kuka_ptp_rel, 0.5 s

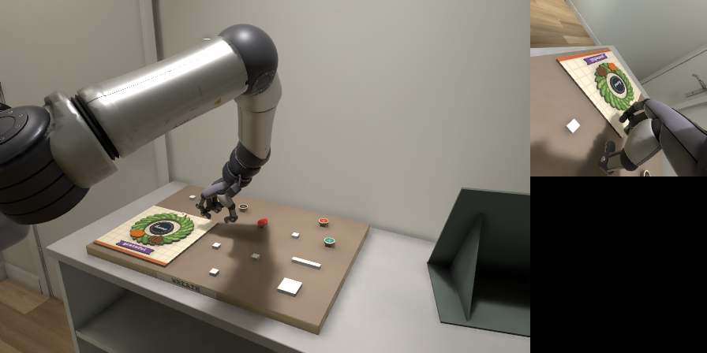R joints 117 30 24 90 -2 -36 -102, 494 -110 60, 3 -4 -100, 0 100 -4, 23, tips 13 15 90, 13 64 92, 5 37 62, -8 34 55. Torso joints 776. Base. Camera -170 -552 495, 83 40 -38, 44 -90 0

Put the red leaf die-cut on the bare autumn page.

PTP_REL {A1 -15.83, A2 -3.24, A3 5.62, A4 -35.87, A5 2.81, A6 -23.93, A7 -5.23}
GRIP(23.1)
